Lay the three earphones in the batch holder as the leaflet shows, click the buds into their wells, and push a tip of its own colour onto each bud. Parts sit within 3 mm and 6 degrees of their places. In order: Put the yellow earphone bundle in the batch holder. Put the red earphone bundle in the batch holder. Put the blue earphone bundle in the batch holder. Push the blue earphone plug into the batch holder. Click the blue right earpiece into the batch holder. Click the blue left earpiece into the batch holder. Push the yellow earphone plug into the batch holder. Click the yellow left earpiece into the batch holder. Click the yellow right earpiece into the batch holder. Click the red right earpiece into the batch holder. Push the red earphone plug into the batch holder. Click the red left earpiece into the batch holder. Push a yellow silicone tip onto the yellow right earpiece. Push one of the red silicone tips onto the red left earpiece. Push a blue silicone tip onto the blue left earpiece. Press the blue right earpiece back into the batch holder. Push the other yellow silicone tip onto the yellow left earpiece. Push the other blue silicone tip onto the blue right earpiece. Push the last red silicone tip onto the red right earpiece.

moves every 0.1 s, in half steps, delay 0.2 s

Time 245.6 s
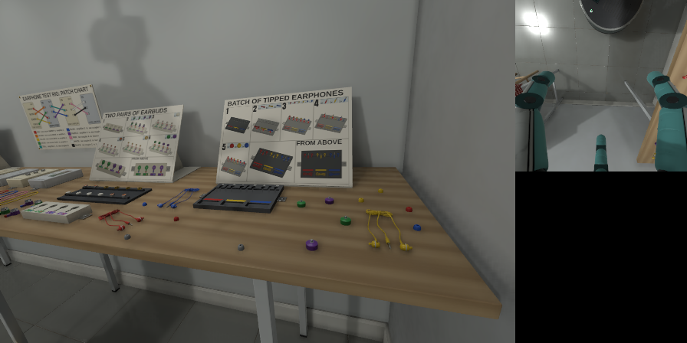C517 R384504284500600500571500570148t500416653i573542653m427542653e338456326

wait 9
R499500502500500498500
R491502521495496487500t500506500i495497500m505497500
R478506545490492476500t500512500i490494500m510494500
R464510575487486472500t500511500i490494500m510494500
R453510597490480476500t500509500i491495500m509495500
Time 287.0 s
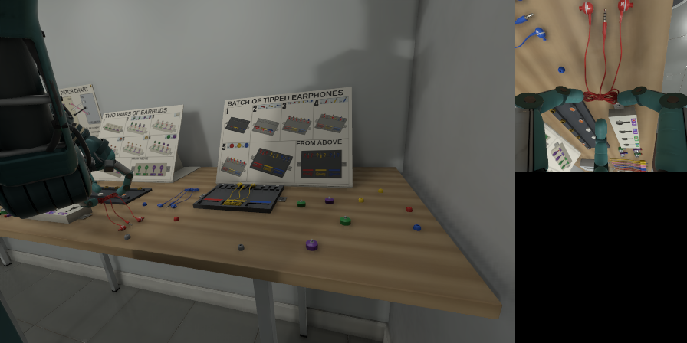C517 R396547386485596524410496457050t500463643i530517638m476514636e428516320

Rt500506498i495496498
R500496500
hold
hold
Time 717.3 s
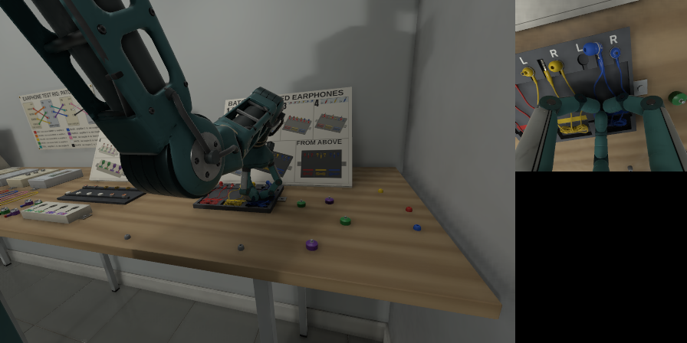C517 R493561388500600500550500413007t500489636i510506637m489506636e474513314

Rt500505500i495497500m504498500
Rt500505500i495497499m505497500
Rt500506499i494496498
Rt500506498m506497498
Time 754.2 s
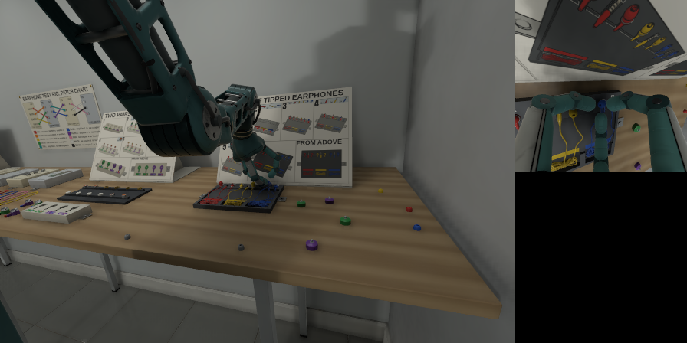C517 R500557407540592501567472431019t500482637i516509637m485509637e473505330

R502508501
hold
hold
R500500500
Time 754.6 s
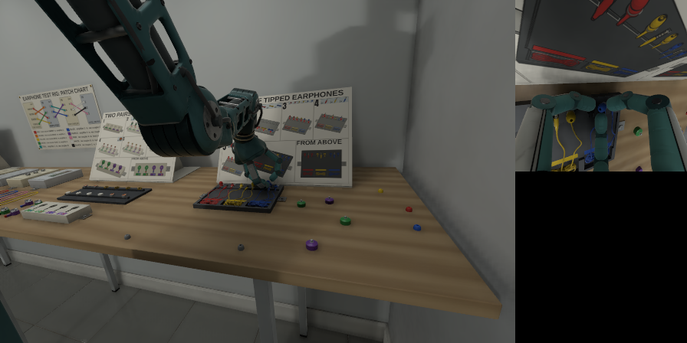C517 R501559407540592502567472431019t500482637i516509637m485509637e473505330

hold
hold
hold
Rt500505500i496497500m505497500
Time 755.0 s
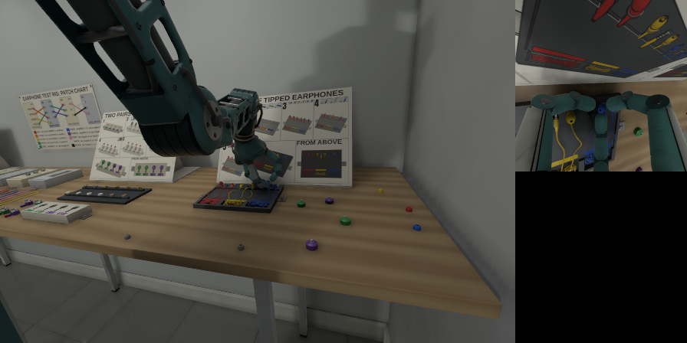C517 R501559407540592502567472431019t500482637i516509637m485509637e473505330

hold
Rt500505500i496497500m505497500
Rt500504500i495497500m505497500
Rt500504500i499500500m501500500
Rt500500499i498499498m502499498
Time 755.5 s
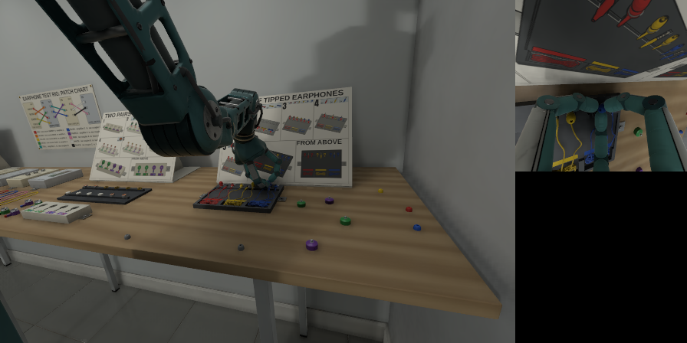C517 R501559407540592502567472431010t500487637i512507637m489506637e473505330

Rt500501497i495497495m505497495
Rt500502497m506497495
hold
Rt500502499
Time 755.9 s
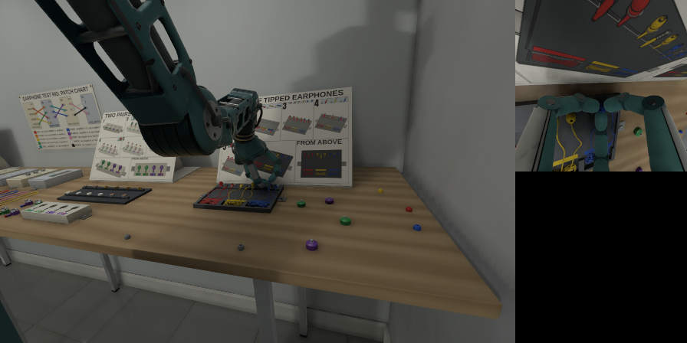C517 R501559407540592502567472431009t500488636i512507637m489506637e473505330

Rm505497497
hold
hold
Rt500501500
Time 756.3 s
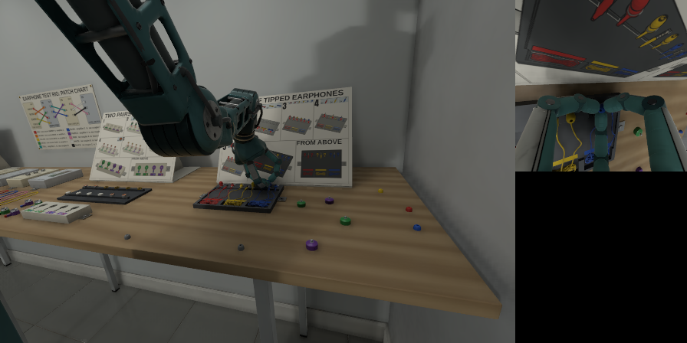C517 R501559407540592502567472431008t500489635i512507637m489506637e473505330

R500500500
R500496500
R500494500501500504500m506497496
R500492498507502511500i496498498m504498497
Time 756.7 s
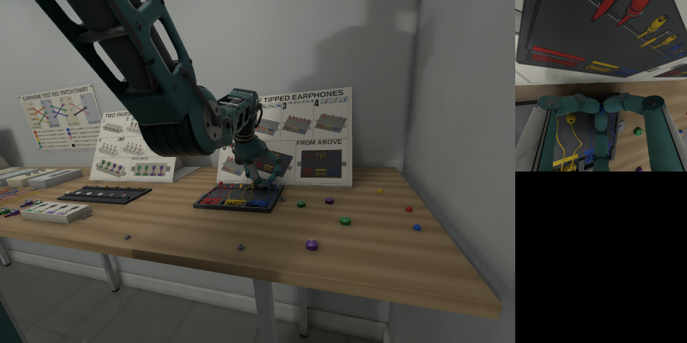C517 R501559407540592502567472431008t500488636i512507636m490506637e473505330

R498492499511506520500m504498497
R495494497515508527500
R493494496519508532500
R491498496521506534500
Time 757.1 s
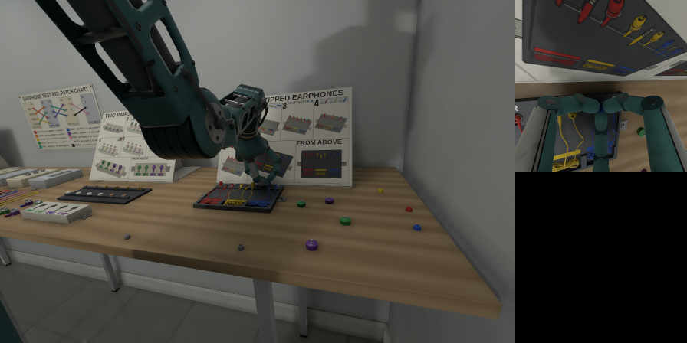C517 R500557407530595506567483428007t500488636i511506636m490506637e474506329

R491500496521506534500
R493502498521508534500
R495502497519508534500m505498497
R497504497519508532500t500502499
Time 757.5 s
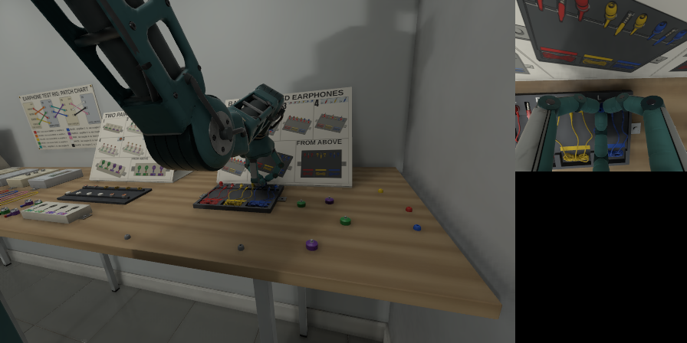C517 R498557407508598519565510424007t500488636i511506636m490506637e477508323

R499502496515506527500
R501504498511504518500
R502502500507502511500
R500500500503502505500
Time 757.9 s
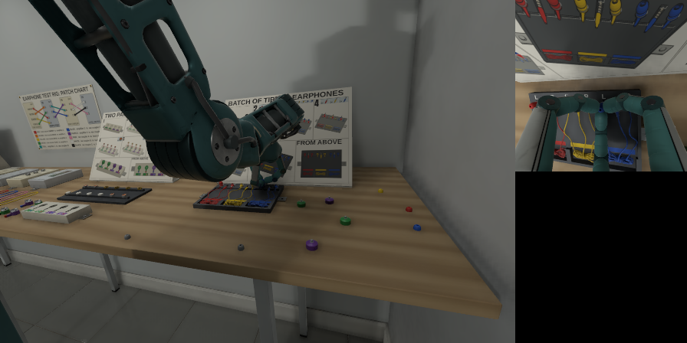C517 R497557406489594531556532424007t500488636i511506636m490506636e480510318

hold
hold
R500500500
hold
hold
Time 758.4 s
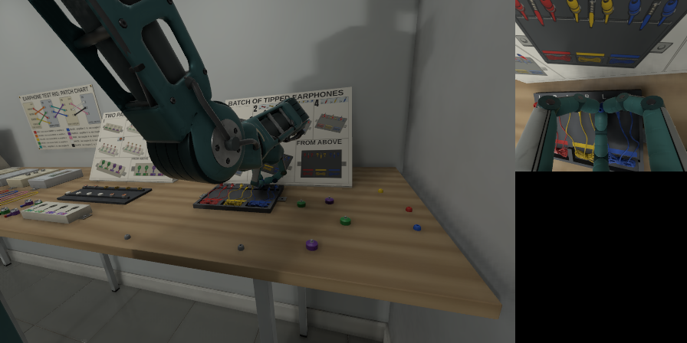C517 R497558406486593534554536424007t500488636i511506636m490506636e480510317

R500502498
R501504498
R501506498
R500506500
R500506500
R500504500
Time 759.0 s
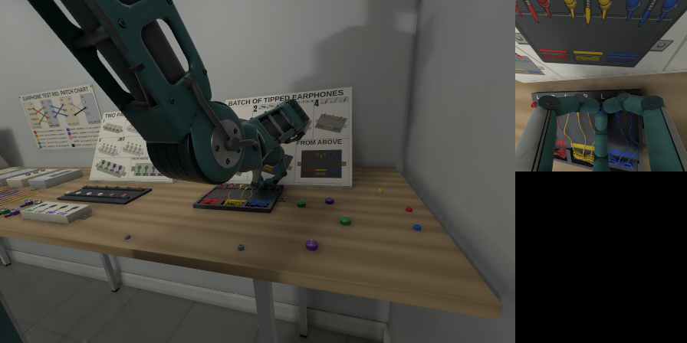C517 R497558406486593534554536424007t500488636i511506636m490506636e480510317

R500502500
R500502500
hold
hold
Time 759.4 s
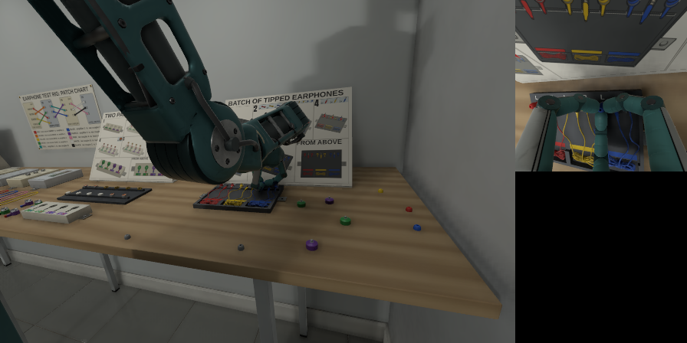C517 R497559406486593534554536424007t500488636i511506636m490506636e480510317

hold
Rm504498497
Rt500499500i499500499m500500499
Rt500496500i503502500m496502500
Rt500495500i504502500m495503500
Rt500495500i504502500m495503500
